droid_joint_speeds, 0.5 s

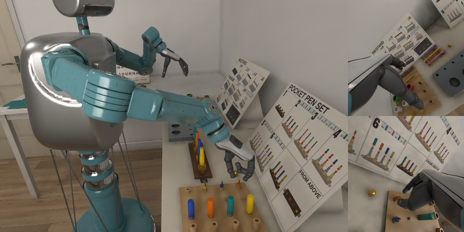R joints 96 56 -112 95 -135 59 -90, 571 -371 48, 0 0 -100, 87 -49 0, 10, tips 15 29 124, 16 65 126, 7 43 74. L joints 51 48 -23 143 52 -115 56, 409 238 225, 0 0 -100, -100 0 0, 96, tips 15 12 123, 21 -106 124, 4 -106 125. Torso joints 286. Base. Camera 388 -909 492, 0 92 -40, 100 -3 -7

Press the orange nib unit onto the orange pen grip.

[-0.10, -0.05, -0.01, -0.08, -0.07, -0.07, 0.06, 1.00, 0.001, 0.016, 0.000, 0.002, -0.021, 0.000, 0.000, 0.000, 0.000, 0.00, 0.00, 0.00, 0.00, 0.00, 0.00, 0.00, 0.00, 0.000, 0.000, 0.000, 0.000, 0.000, 0.000, 0.000, 0.000, 0.000, 0.000, 0.000, 0.000, 0.000]
